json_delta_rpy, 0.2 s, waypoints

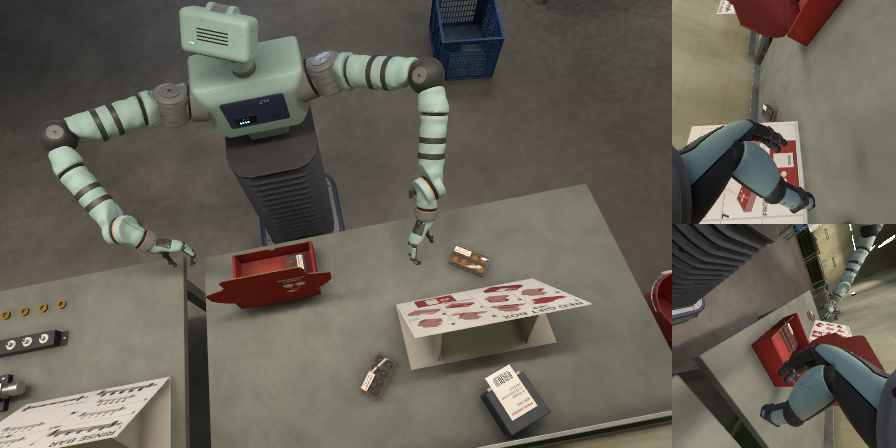R 471 -299 943, 34 0 -94, 1 100 0, 40, tips 12 13 104, 18 66 105, 3 66 105. L 569 409 914, 30 30 -91, -67 74 2, 66, tips 13 0 105, 18 -79 106, 4 -79 105. Base. Camera 1011 179 2096, -44 -1 -90, 17 98 -9

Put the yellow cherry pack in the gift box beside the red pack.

{"right": {"position": {"x": 0.1, "y": 0.0, "z": -0.1}, "grip": 0.49, "thumb": {"thumb_x": -0.3, "thumb_y": 0.2, "thumb_z": -0.2}, "index": {"index_x": 0.0, "index_y": 0.4, "index_z": 0.0}, "middle": {"middle_x": 0.0, "middle_y": -0.1, "middle_z": 0.0}}, "left": {"position": {"x": 2.7, "y": 57.8, "z": -6.7}, "rotation": {"roll": 0.8, "pitch": -1.9, "yaw": 6.4}, "grip": 0.83, "thumb": {"thumb_x": 0.5, "thumb_y": -0.2, "thumb_z": -0.1}, "index": {"index_x": 0.1, "index_y": -0.9, "index_z": 0.0}, "middle": {"middle_x": 0.0, "middle_y": -0.2, "middle_z": 0.0}}, "base": {"forward": 0.1, "left": 0.0, "turn_left": 0.0}}
